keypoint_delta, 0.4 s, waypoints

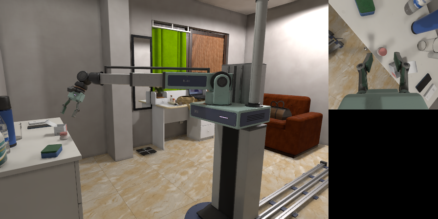R -546 210 1074, -32 87 -39, -95 -32 5, 56. Base. Camera 1212, 0 17 99, 100 0 0

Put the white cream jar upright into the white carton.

R489529503475466445500511532
